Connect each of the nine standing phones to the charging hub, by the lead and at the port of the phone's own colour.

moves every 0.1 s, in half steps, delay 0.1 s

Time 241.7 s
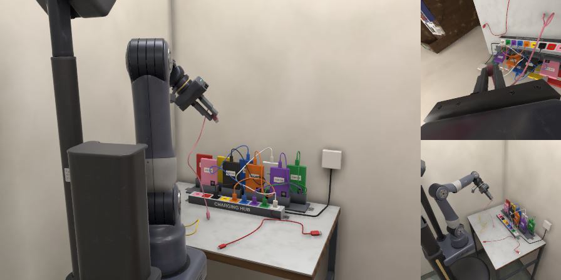C513 R500558566571569513431565532015e465507476

R475582574544482493500
R476582571544482502500
R476582571543482509500
R477586568539484518500
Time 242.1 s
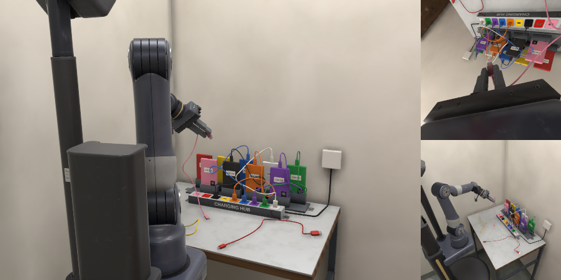C513 R495576582568560542427554542015e464506482

R476588567534486525500
R480588565528490533500
R479590563524492537500
R480590560518494538500
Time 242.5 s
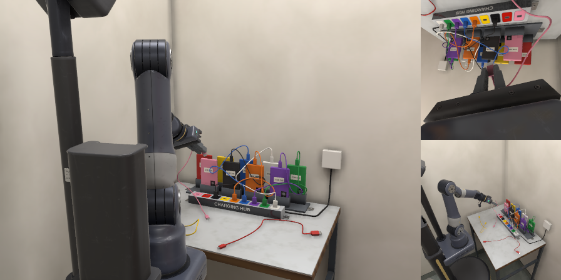C513 R490596596551562560415526545015e464507496

R481592559511496539500
R482594557506498537500
R485594553501498533500
R488592542495498521500
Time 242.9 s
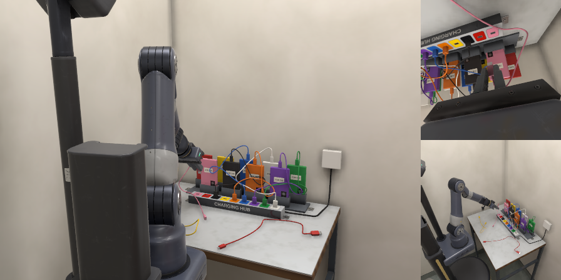C513 R485617609532570564410500544015e465513516

R492584529489498510500
R497562515490500503500
R502538504494500501500
R501520497
